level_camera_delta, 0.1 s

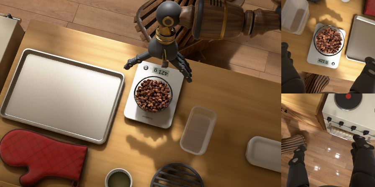R -542 1219 953, 7 90 -43, -99 0 -15, 126, tips 0 -75 145, 23 74 147, 0 74 147, -23 74 147. L 50 1279 464, -11 89 -45, -99 -7 10, 126, tips 0 103 125, 23 -100 130, 0 -100 130, -23 -100 130. Camera 1424, -1 96 30, 100 1 0

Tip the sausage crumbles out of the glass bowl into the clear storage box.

R500500500 L497519488t500487511i500513509m500513509r500513509
